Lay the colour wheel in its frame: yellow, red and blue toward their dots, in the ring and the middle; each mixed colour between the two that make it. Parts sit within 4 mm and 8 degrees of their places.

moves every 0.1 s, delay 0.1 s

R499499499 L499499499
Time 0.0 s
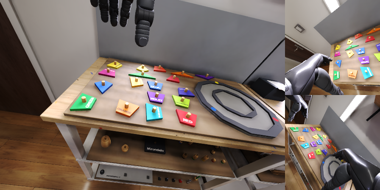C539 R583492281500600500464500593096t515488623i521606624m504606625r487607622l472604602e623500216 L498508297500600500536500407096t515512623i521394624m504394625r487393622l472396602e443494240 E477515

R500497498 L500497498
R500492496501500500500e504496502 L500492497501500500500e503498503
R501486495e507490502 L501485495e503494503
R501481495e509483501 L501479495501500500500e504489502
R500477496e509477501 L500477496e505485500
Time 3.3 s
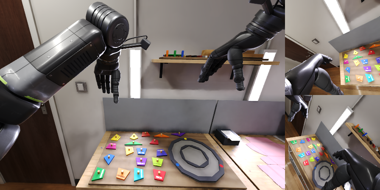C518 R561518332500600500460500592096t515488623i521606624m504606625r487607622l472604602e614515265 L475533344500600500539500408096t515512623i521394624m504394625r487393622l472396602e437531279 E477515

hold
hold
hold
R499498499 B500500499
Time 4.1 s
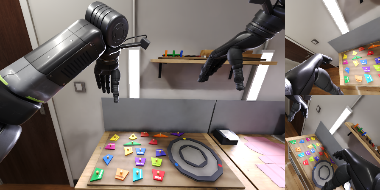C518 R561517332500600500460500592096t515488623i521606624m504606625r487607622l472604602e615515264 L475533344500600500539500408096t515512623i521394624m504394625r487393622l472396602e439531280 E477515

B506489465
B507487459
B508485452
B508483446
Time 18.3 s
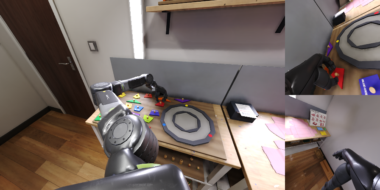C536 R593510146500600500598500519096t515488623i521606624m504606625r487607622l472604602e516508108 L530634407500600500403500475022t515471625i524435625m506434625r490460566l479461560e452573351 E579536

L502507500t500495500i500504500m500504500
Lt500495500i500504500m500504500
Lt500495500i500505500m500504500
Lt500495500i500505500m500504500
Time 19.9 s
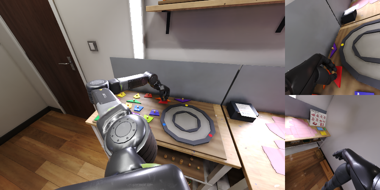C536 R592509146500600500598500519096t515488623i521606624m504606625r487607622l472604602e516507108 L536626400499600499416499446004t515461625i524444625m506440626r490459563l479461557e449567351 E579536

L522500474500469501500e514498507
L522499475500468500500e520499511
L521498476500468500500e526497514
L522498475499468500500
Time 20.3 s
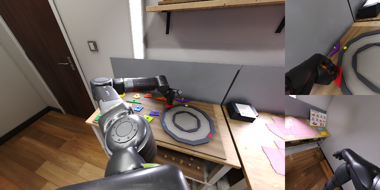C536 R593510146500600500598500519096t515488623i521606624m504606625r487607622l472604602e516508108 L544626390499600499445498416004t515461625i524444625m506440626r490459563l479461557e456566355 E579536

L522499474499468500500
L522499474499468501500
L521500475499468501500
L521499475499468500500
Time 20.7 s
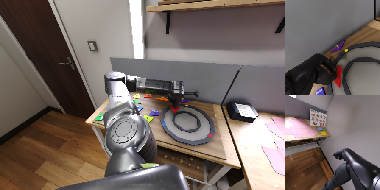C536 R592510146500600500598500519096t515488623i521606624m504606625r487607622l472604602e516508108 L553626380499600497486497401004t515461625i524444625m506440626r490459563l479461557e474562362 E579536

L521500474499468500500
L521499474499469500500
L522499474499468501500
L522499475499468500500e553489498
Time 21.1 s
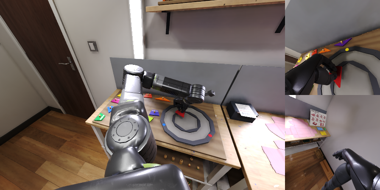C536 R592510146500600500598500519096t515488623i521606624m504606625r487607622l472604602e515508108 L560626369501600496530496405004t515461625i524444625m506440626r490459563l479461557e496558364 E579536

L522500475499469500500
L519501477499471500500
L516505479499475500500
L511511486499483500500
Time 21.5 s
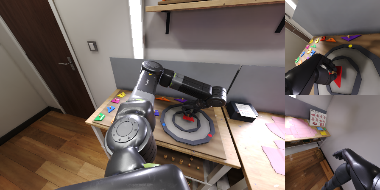C536 R592510146500600500598500519096t515488623i521606624m504606625r487607622l472604602e515508108 L568626360502600496566495425004t515461625i524444625m506440626r490459563l479461557e513555361 E579536

L507515493500491500500
L502512498500496500500
hold
L500500500
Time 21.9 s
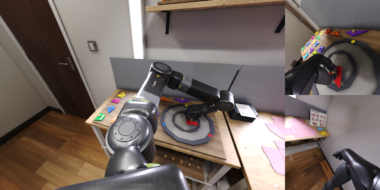C536 R592510146500600500598500519096t515488623i521606624m504606625r487607622l472604602e515508108 L571631357503600496575495434004t515461625i524444625m506440626r490459563l479461557e518557360 E579536

hold
hold
L502502499500503503500
L504504499500505505500
L503506500500504504500
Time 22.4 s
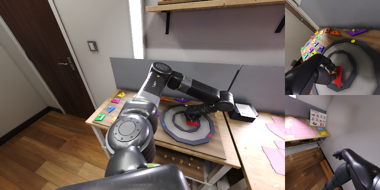C536 R592509146500600500598500519096t515488623i521606624m504606625r487607622l472604602e515508108 L571632357501600496573497432004t515461625i524444625m506440626r490459563l479461557e520557360 E579536

L502507501500502502500
L500506501
L499503501
L499502500502500501500
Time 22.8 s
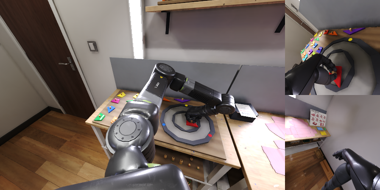C536 R592510146500600500598500519096t515488623i521606624m504606625r487607622l472604602e515508108 L571634357498600496571499430004t515461625i524444625m506440626r490459563l479461557e521558359 E579536

L500503499504500503500
L501502499504500503500
hold
hold
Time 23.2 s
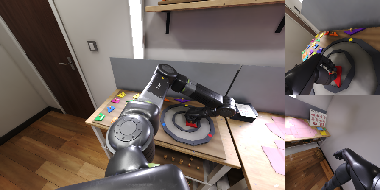C536 R592510146500600500598500519096t515488623i521606624m504606625r487607622l472604602e515508108 L571635357495600500571504430004t515461625i524444625m506440626r490459563l479461557e523558358 E579536

hold
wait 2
L500500500
hold
hold
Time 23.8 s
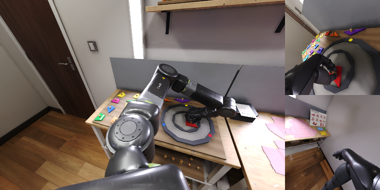C536 R592510146500600500598500519096t515488623i521606624m504606625r487607622l472604602e515508108 L571635357495600500571504430004t515461625i524444625m506440626r490459563l479461557e523559358 E579536

hold
L500501500t500498499i500501500m500502499
Lt499500500i500500501m500501500
Lt500501500i500499500m500499500
L500498500t500502500i500498499m500498500
L500491500t500502500i500497499m500497500
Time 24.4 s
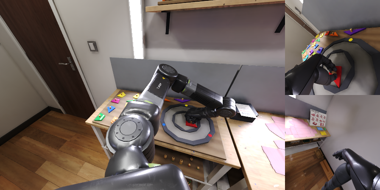C536 R592510146500600500598500519096t515488623i521606624m504606625r487607622l472604602e515508108 L571635357495600500571504430006t515463625i524443625m506439626r490459563l479461557e523559358 E579536

L499484501t500503500i500496500m500497500e497491501
L495481505500501500500t500510500i500491501m500492500r500500501l500500501
L487482511500503500500t500510500r500500502l500500502
L475488522500506500500m500497500
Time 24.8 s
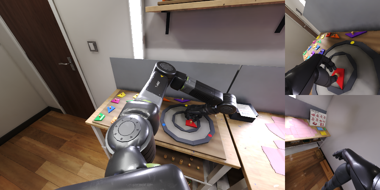C536 R592510146500600500598500519096t515488623i521606624m504606625r487607622l472604602e515508108 L569629359495600500570504429022t515471625i524434626m506432626r490459564l479461558e519556360 E579536

L464493532500509499500r500500502
L458498537500510499500l500500501
L458499538500510499500
L458500537500510500500
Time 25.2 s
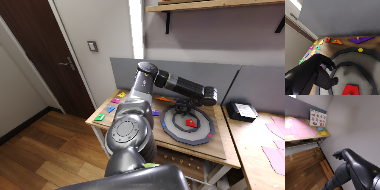C536 R592510146500600500598500519096t515488623i521606624m504606625r487607622l472604602e515508108 L554628373496600500560502420026t515474625i524433626m506432626r490459566l479461559e497557364 E579536

L458499537500510500500
L459499537500510499500
L459499537500510499500
L459500537500510500500e447513485
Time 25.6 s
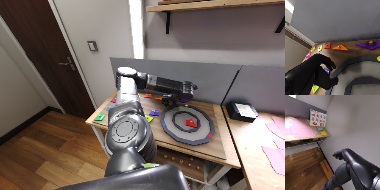C536 R592510146500600500598500519096t515488623i521606624m504606625r487607622l472604602e516508108 L537627388497600500549501413026t515474625i524433626m506432626r490459566l479461559e474562362 E579536

L459500537501510500500e451514483
L459500537501510499500
L459499537500511499500
L459499537500511500500
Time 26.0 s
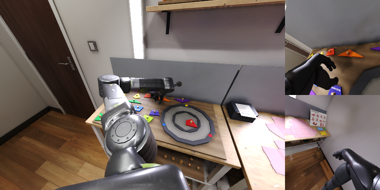C536 R592509146500600500598500519096t515488623i521606624m504606625r487607622l472604602e516508108 L520628403498600500535501407026t515474625i524433626m506432626r490459566l479461559e456566354 E579536

L459499537500510500500
L458499537500510499500e474506482
L458499537500510499500e478507484
L459500537501510499500
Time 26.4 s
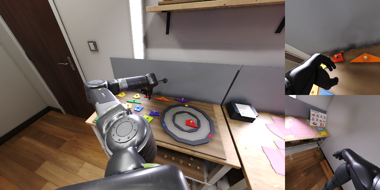C536 R593510146500600500598500519096t515488623i521606624m504606625r487607622l472604602e516508108 L503628418499600499522500402026t515474625i524433626m506432626r490459566l479461559e446568348 E579536

L460500537501510500500
L463504534500510500500
L467510530500509500500
L475513522501506500500
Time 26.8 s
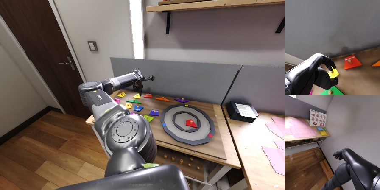C536 R593510146500600500598500519096t515488623i521606624m504606625r487607622l472604602e516508108 L487630433500600499508499400026t515474625i524433626m506432626r490459566l479461559e443568346 E579536

L484511514501504500500
L493506506
hold
hold
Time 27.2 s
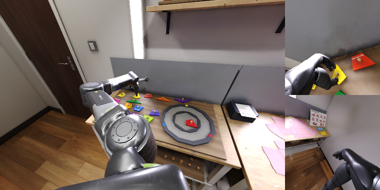C536 R593509146500600500598500519096t515488623i521606624m504606625r487607622l472604602e516508108 L483633436500600500505500400026t515474625i524433626m506432626r490459566l479461559e444569346 E579536

hold
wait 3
L503498499
hold
hold
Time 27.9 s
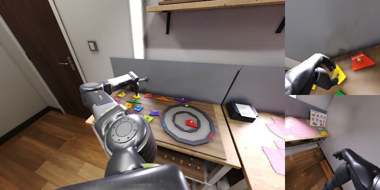C536 R593509146500600500598500519096t515488623i521606624m504606625r487607622l472604602e516508108 L483633436500600500505500400026t515474625i524433626m506432626r490459566l479461559e444569346 E579536

hold
L501505499t500496500i499504500m500503500
L500511499t500494500i499506500m500506500e501506500
L500512500i500506500e501508499
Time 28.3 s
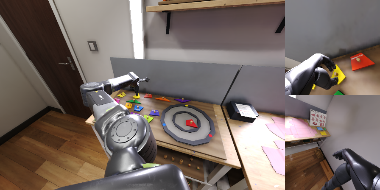C536 R593509146500600500598500519096t515488623i521606624m504606625r487607622l472604602e516508108 L483635436500600500505500400020t515471625i524436626m506435626r490459566l479461559e444569346 E579536

L501507500t500495500i500506500m500506500e501505500
Lt500495500i500506500m500506500
L501500499t500495500i500506500m500506500
Lt500495500i500507500m500506500
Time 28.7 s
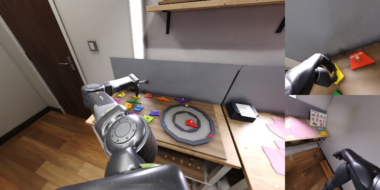C536 R593509146500600500598500519096t515488623i521606624m504606625r487607622l472604602e516507108 L483638436500600500505500400007t515465625i524443626m506442626r490459566l479461559e444571346 E579536

Lt500498499m500501499
Lt500497499i499502499m500502499r500500499l500500499
L501498499m500502498r500500498
L501492499t500496499i500499499l501500498
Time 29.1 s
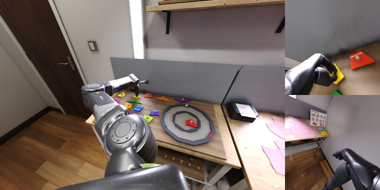C536 R593509146500600500598500519096t515488623i521606624m504606625r487607622l472604602e516507108 L483638436500600500505500400005t515465625i524446626m506444626r490459565l478461559e444571346 E579536

L502485499i500500499r500500498
L506477496
L512473491
L521476483
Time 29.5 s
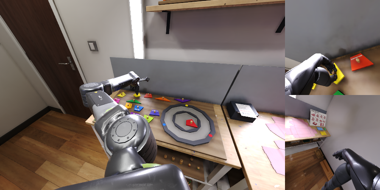C536 R593509146500600500598500519096t515488623i521606624m504606625r487607622l472604602e516507108 L485630435500600500505500400005t515464625i524445625m507443625r490459563l479461557e443568345 E579536

L531483476500501500500
L541491469501502500500e498499499
L546496465e502501502
L549498464501501500500e506501506
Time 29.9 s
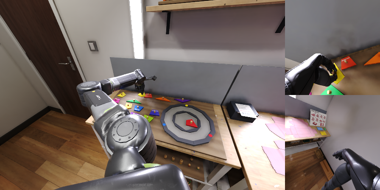C536 R593509146500600500598500519096t515488623i521606624m504606625r487607622l472604602e516508108 L500626424500600501503501400005t515464625i524445625m507443625r490459563l479461557e442568345 E579536

L549499463500501500500e510499509
L548499463500502499500e513499510
L548499463e518499511
L549499463501502500500e523498514
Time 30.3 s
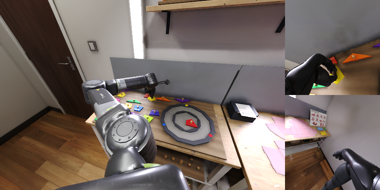C536 R592509146500600500598500519096t515488623i521606624m504606625r487607622l472604602e516507108 L518625409501600502501502400005t515464625i524445625m507443625r490459563l479461557e447567349 E579536

L549499463e527496517
L549499463501502500500e532494518
L548500463e536494518
L549499463
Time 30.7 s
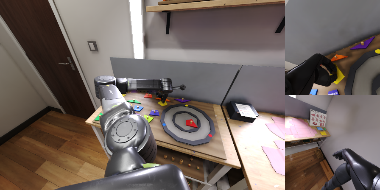C536 R592509146500600500598500519096t515488623i521606624m504606625r487607622l472604602e516508108 L538626394501600504500504400005t515464625i524445625m507443625r490459563l479461557e460565356 E579536

L549499463500501499500
L548499463500502500500
L548500464500502500500
L544502467500502500500
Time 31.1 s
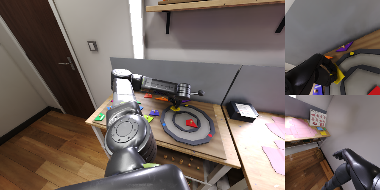C536 R592509146500600500598500519096t515488623i521606624m504606625r487607622l472604602e516508108 L557626380501600504498504400005t515464625i524445625m507443625r490459563l479461557e479561363 E579536

L538505472
L525511480
L514515489
L505512496
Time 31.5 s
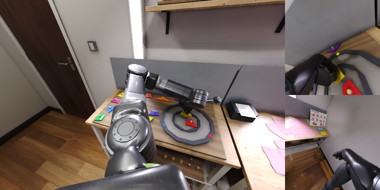C536 R592510146500600500598500519096t515488623i521606624m504606625r487607622l472604602e515508108 L567630371501600504497504400005t515464625i524445625m507443625r490459563l479461557e493559364 E579536

hold
hold
hold
L501499500501500500500
